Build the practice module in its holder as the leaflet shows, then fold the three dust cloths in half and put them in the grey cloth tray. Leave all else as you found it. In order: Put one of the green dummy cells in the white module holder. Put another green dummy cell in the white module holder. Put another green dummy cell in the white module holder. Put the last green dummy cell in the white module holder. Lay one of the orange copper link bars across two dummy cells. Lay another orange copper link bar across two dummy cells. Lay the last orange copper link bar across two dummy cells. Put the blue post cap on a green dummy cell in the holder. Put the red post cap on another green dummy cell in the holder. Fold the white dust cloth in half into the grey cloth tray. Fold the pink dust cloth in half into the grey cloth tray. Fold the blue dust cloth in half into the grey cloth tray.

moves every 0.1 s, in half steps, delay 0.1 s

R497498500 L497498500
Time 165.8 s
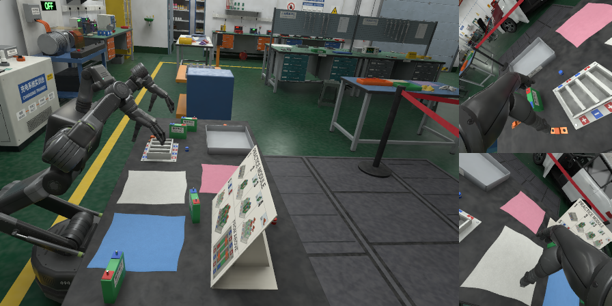C526 R424623525500600500600500506096t515488623i521606624m504606625r487607622l472604602e376607456 L416625630500600500400500494096t515512623i521394624m504394625r487393622l472396602e367603700

Lt500501499i500498499
Lt500508497i500491496m500495498r500498499
Lt499515492i500484491m500490494r500492495l499495497
L498498501t500520487i500479485m500482487r500485490l499489492
Lt500516487i500484488m500482486r500483488l498483485
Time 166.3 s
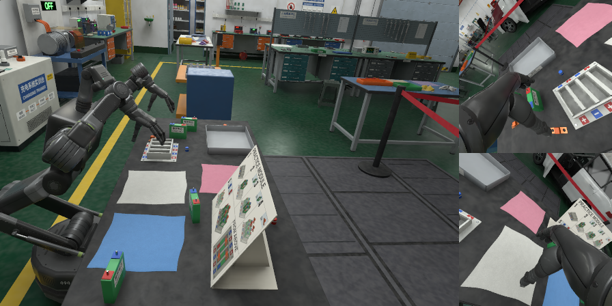C526 R424623525500600500600500506096t515488623i521606624m504606625r487607622l472604602e376607456 L415625630500600500400500494096t515520620i521388622m504389623r487390620l472395602e367603700

Lt500510491i500490490
Li500495494m500493494r500492494
Lt500502498m500497498r500494495l500496495
Lt500499500i500501500m500500501r500498498
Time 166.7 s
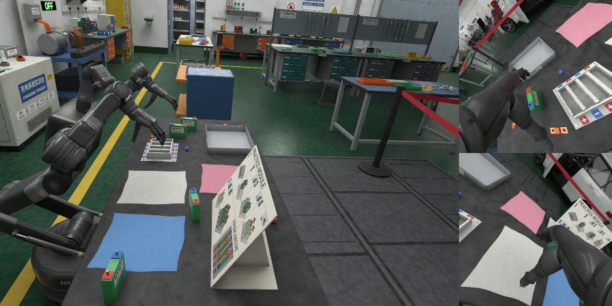C526 R424623525500600500600500506096t515488623i521606624m504606625r487607622l472604602e376608456 L415625630500600500400500494096t515536607i521371608m504371609r487373608l470379589e367603700

L507502510t500497501m500500501
R498498501 L521508524500502500500t500493505i500504503m500502501r500503503l500499500
L539516544500506500500t500496504i500503503m500505504r500504504l500501501
L554522560499508498500t500498503i500503503m500505504r500504504
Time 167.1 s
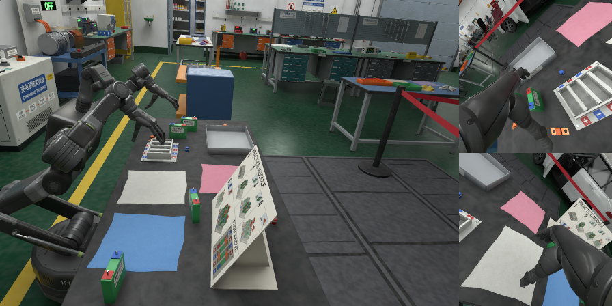C526 R424623525500600500600500506096t515488623i521606624m504606625r487607622l472604602e376607456 L417626632500600500400500495096t515533608i521373608m504371609r487372606l470378587e367605701

L562530571499510498500t500499502i500503503m500505504r500506504l501503503
L566534573500510500500t500498502i500504503m500505504r500506504
L557540565502510499500t500497502i500504504m500505504r500505504l501503503
L546548550t500497502i500504504m500505504r500504503l500502503
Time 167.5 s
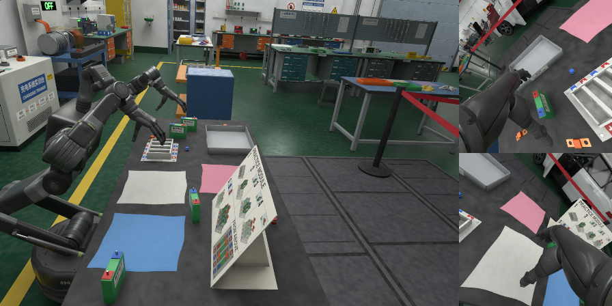C526 R424623525500600500600500506096t515488623i521606624m504606625r487607622l472604602e376607456 L429631644499600500400499501096t515530612i521377613m504377614r487378612l471381590e364613706

L530548535500504497500t500497502i500505504m500505504r500503503l500503503
L516542521i500505503m500503502l500504504
L507526510t500497502e490510507
L501512502500502500500t500497502r500501500e495502504
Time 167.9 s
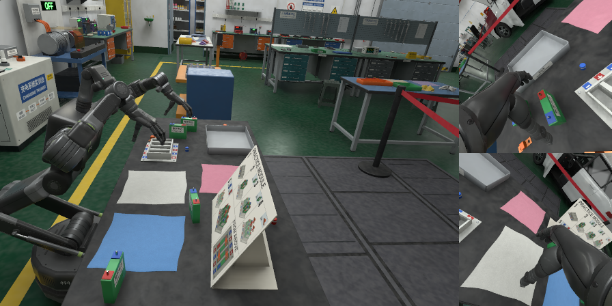C526 R424623525500600500600500506096t515488623i521606624m504606625r487607622l472604602e376607456 L436640652500600500400500504096t515526615i521383617m504383619r488382616l472386595e361619708

Lt500497501i500502501m500501500e498498501
L497498500500500500500t500492503i500506502m500503501
Lt500499501i501500500m500499500
Lt501501500i500498499m500499500
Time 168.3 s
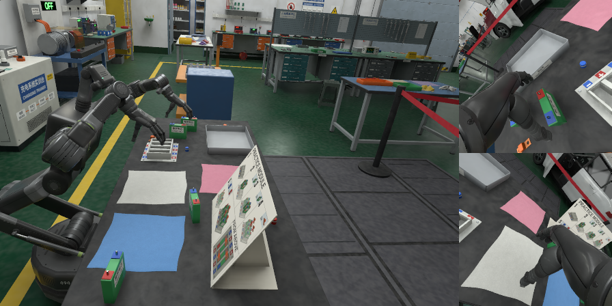C526 R424623525500600500600500506096t515488623i521606624m504606625r487607622l472604602e375607456 L436642652500600500400500505096t515521617i521386619m504384619r488383616l472386596e361620709

Lt500503499
hold
L497496500
hold
L497496500
hold
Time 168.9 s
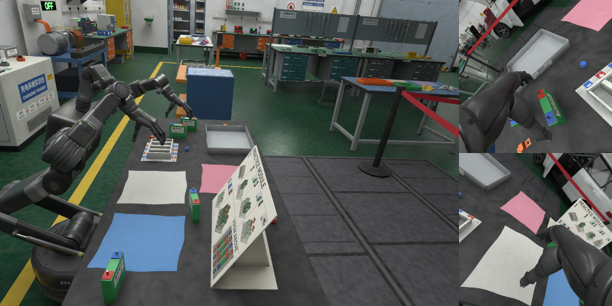C526 R424623525500600500600500506096t515488623i521606624m504606625r487607622l472604602e375607456 L436642652500600500400500505096t515522618i521384618m504384619r488383616l472386596e361620709

hold
L497514500i500499499
L497532500t500499500i500501501m500501501r500501501l500501501
L497546500500502500500t500496501i500501500m500501500
L497546500t500498501i500500501m500502501r500502501
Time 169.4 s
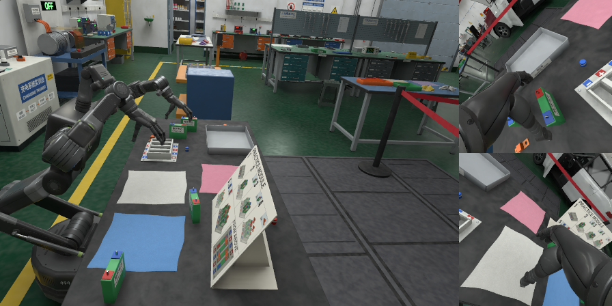C526 R424623525500600500600500506096t515488623i521606624m504606625r487607622l472604602e375607456 L436646652500600500400500505096t515521618i521384618m504384620r488384616l471387596e360621709

L497546500i501500500l500501501
L497542500t500493503i500504502m500503501
L497528500t501500500i500502501m500500501
Lt500497501i500503501m500501500
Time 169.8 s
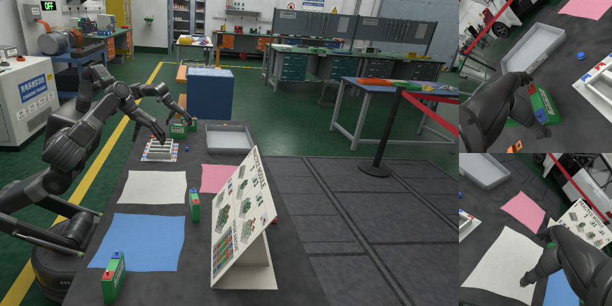C526 R424623525500600500600500506096t515488623i521606624m504606625r487607622l472604602e375607456 L436655652500600500400500506096t515517620i521387619m504387621r488385617l472388597e359624710

Lt500492502i500505502m500503500
Lt500503499i500499500m500499500
Lm500498500
Lt500502501i500501502m500502503r500504503l500505504
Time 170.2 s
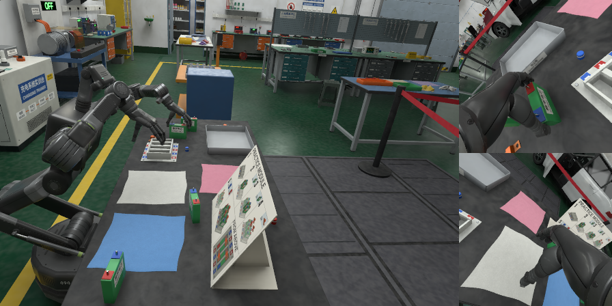C526 R424623525500600500600500506096t515488623i521606624m504606625r487607622l472604602e375607456 L436655652500600500400500506096t515515620i521388620m504387621r488385617l472388597e358625710

Li500504503m500505503
Lt500496503i500505503m500505503r500505503
Lt500493502i500506502m500503501
Lt500497502i500504502m500503501r500503501l500503502
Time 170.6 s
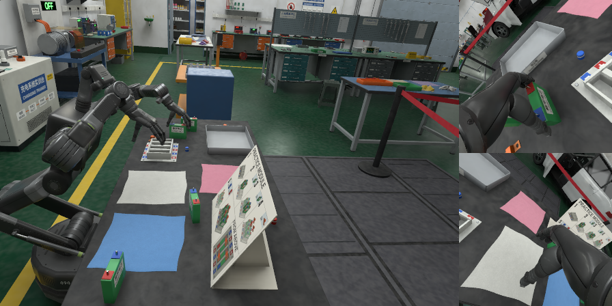C526 R424623525500600500600500506096t515488623i521606624m504606625r487607622l472604602e375607456 L436655652500600500400500506096t515516622i521391623m504391624r488390620l471393601e358625710

L500498500t500498501i500501501m500506501r500505501l501505503
Lt501500500
Lr500504501l500503502
Lt500493502i500504501r500506501l500503502
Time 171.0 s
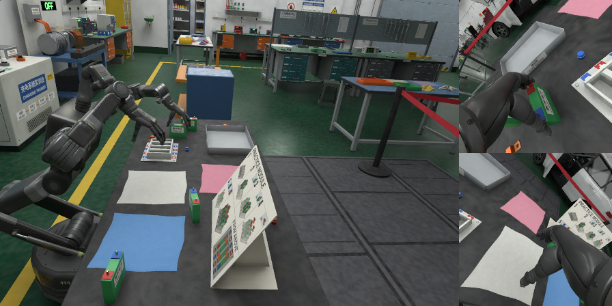C526 R424623525500600500600500506096t515488623i521606624m504606625r487607622l472604602e375607456 L436655652500600500400500506096t515517621i521392623m504397625r488395621l472398603e358625710

Lt500481505i500509503m500503500
Lt500470507i500514504m500506501
L497500500t500464507i499517505m500508501
Lt500471507i499514504m500505501
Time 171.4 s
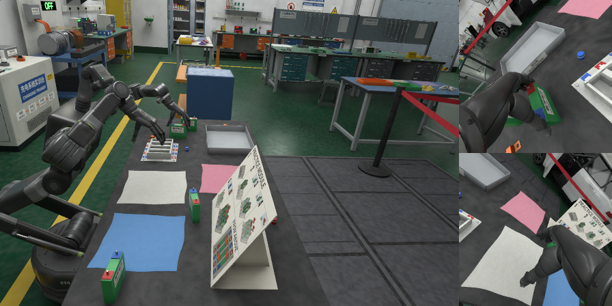C526 R424623525500600500600500506096t515488623i521606624m504606625r487607622l472604602e375607456 L436655652500600500400500505096t515515622i521393624m504399626r488400622l472400605e358625710

Lt500479505i500511503m500503500
Li500510503m500504500
Lt501479505m500505500
Lt501478504i500511503
hold
Lt500477505i500513504m500507501
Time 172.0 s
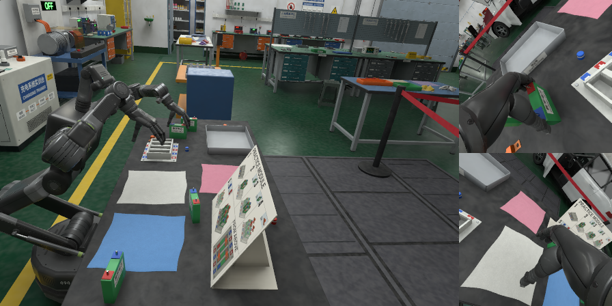C526 R424623525500600500600500506096t515488623i521606624m504606625r487607622l472604602e376607456 L436655652500600500400500505096t515512623i521394624m504398625r488400622l472400605e358625710

L500498500t500476505
L500482500t500475505i499514504
L499468498t501472505i499515504
L498454497500504500500e505480496
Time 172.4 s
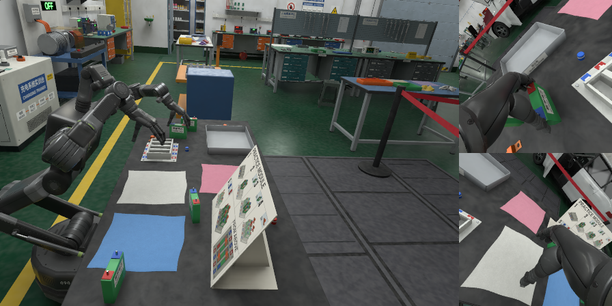C526 R424623525500600500600500506096t515488623i521606624m504606625r487607622l472604602e376607456 L436654652500600500400500505096t515512623i521394624m504397626r488400622l472400605e358625710

L495448494500508500500i499515504m500510500
L493448490502514499500t500475504i499517505m500512501
L491448489502520499500
L490450487500526500500t500474504i500519505
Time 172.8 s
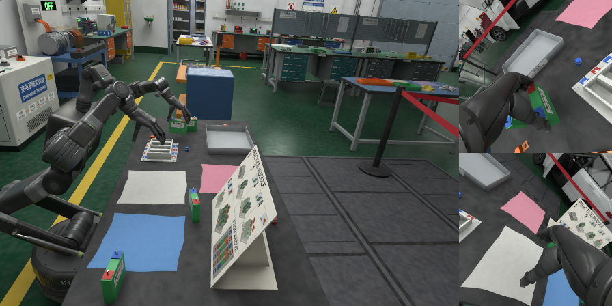C526 R424623525500600500600500506096t515488623i521606624m504606625r487607622l472604602e376607456 L435645651500600500401500512096t515510624i521393624m503397626r488400622l472400605e359621709

L490454487500526500500t500472504i500517504m501510500
L493470490500518500500
L496484495
Li499510502m501512500
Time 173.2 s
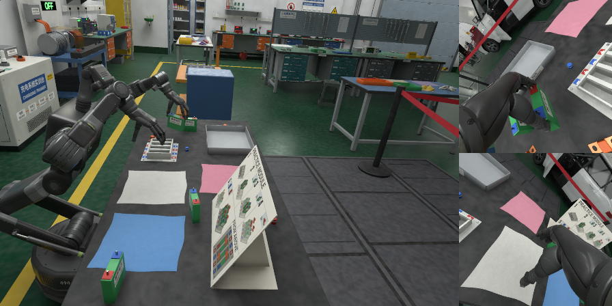C526 R424623525500600500600500506096t515488623i521606624m504606625r487607622l472604602e376607456 L434638649500600500403500526078t515497626i521407628m504403626r488400622l472400605e360620709

L497500500t501486500i500504500m500504500
Lt500521497i500490497m500493499
Li500490498
Li500487497
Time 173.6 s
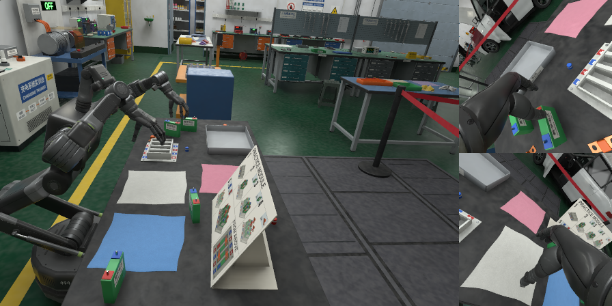C526 R424623525500600500600500506096t515488623i521606624m504606625r487607622l472604602e376607456 L434638649500600500403500526068t515492627i520413629m504405626r488400622l472400605e360619709

Li501488497
Li501489497
Li501490497
Li500493498
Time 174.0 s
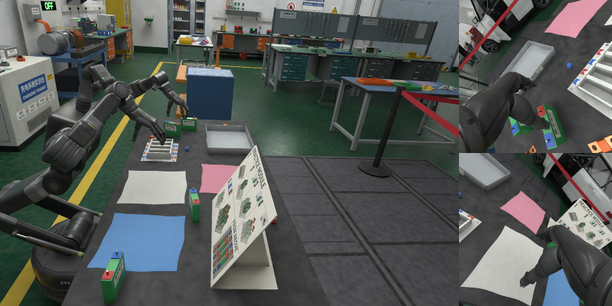C526 R424623525500600500600500506096t515488623i521606624m504606625r487607622l472604602e376607456 L434638649500600500403500526089t515505625i521403627m504401625r488400622l472400605e360619709

hold
Li500495498
Lt500502500m500499501r500499500
Lt500504499i500495498m500496500r500497500l500499500
Lt500505499i500494498m500495500r500495500l500497499
Lt500505499m500495500r500494500l500496498
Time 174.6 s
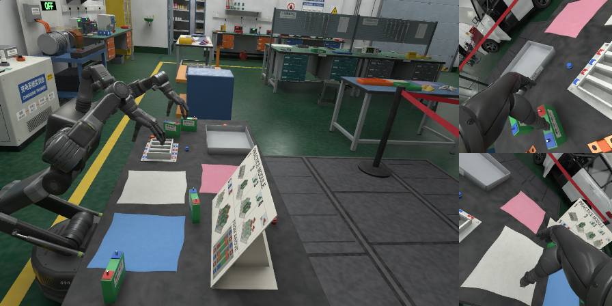C526 R424623525500600500600500506096t515488623i521606624m504606625r487607622l472604602e376607456 L434638649500600500403500526093t515508624i521400626m504399626r488399622l472400605e360619709

Lm500496500l500496498
hold
hold
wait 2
L496498501500492500500t500499500i500498499m500501500r500501500
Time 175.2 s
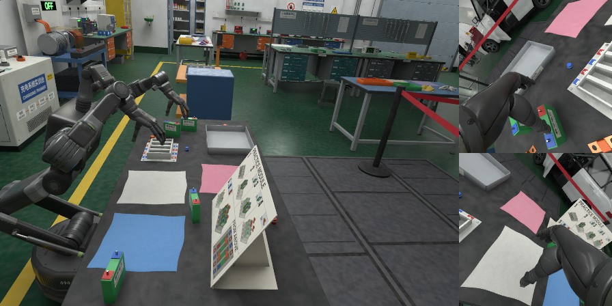C526 R424623525500600500600500506096t515488623i521606624m504606625r487607622l472604602e376607456 L434638649500600500403500526096t515512623i521397625m504393625r488393622l472396602e360619709

L495498504500484500500t500497501i501500500m500503500r500503500l500502501
L494500505500474500500i500499500
L492502506500466500500t500496501i500500499
L490502507500462500500t500495501i500498499r500503499l500501501
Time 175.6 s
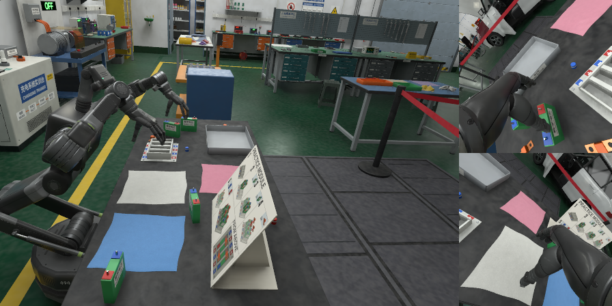C526 R424623525500600500600500506096t515488623i521606624m504606625r487607622l472604602e376607456 L433639650500600500401500514096t515510624i521398625m504396625r488396622l472398603e360619709

L490502507500460500500t500489502i500502501m500502500r500504499l500503502
L492502509500462500500t500498500i500503500m500505500r500503500l500501501
L490502507502462499500t500494501i500506501m500502500r500503500l500503502
L490502507502462499500t500501499i500501500m500502500r500503500l500501501
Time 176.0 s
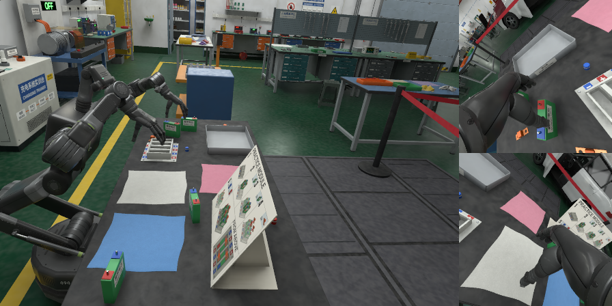C526 R424623525500600500600500506096t515488623i521606624m504606625r487607622l472604602e376607456 L432639652500600500401500488087t515503625i521401626m504399625r488400622l472400605e361618708

L490502507500462500500t500499500i500503500m500505500r500504500l500504502
L492502509500460500500t500500499e513484490
L492502509500462500500t500498500m500505500r500504500l500503501
L492500506500462500500i500499500m500501500
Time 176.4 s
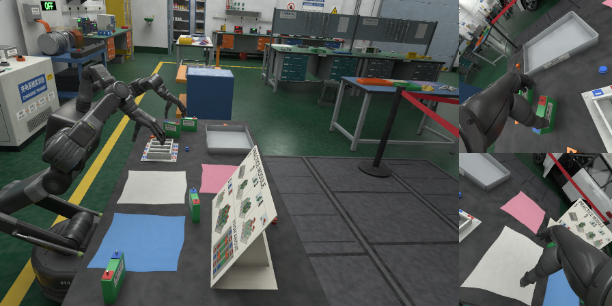C526 R424623525500600500600500506096t515488623i521606624m504606625r487607622l472604602e376607456 L430640653500600500407500463082t515501625i521405626m504404625r488404622l472404607e363616707

L490502507500462500500t500491501i500504500m500503500r500504500l500503501
L490502507501460502500t500499500i500501500
L490502507501462502500t500498500i500503500m500505500r500504500l500503501e513478487
L492502506500462500500t500499499i500503499m500504500e511470484
